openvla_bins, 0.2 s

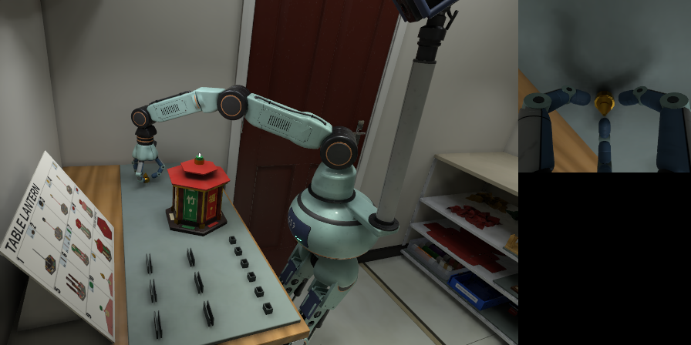R -448 23 1282, -14 90 41, 83 33 -45, 44, tips 0 -30 132, 26 15 132, -26 15 132. Base. Camera 626, 13 -91 -40

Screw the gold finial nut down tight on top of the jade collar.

127 134 131 128 127 127 79 128 128 128 128 128 128 128 128 128 128 128 128
